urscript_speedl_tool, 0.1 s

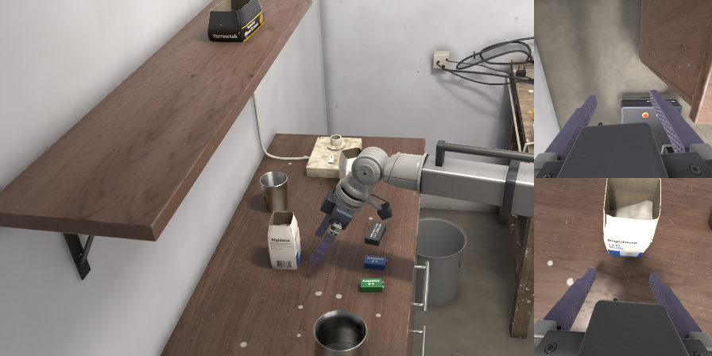R 18 810 959, -48 87 10, 21 0 98, 80. L 23 841 436, 0 100 0, 19 0 98, 80. Camera 1702, -6 54 84, 99 12 0

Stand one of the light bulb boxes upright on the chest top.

speedl(in_tool([0.124, 0.006, 0.070, 0.00, 0.00, 0.00]), a=5) # right
rq_move(0) # right
speedl(in_tool([0.000, 0.001, 0.000, 0.00, 0.00, 0.00]), a=5) # left
rq_move(0) # left
